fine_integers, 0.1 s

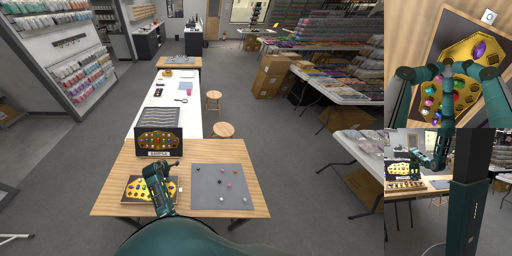R 475 21 67, 0 0 -100, -89 46 0, 15, tips 0 -15 152, 14 8 152, -14 8 151. Base. Head -19 45. Camera 107 -26 833, 67 -24 -71, -33 -94 0
47522,2051,6696,16263,-26879,25,1489,0,-1480,15194,1389,802,15189,-1419,819,15143,0,0,0,-3390,7860

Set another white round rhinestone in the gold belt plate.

47572,2000,6695,16297,-26877,-78,37,0,-540,14676,106,70,14506,-228,82,14491,-3,2,-2,-3388,7860
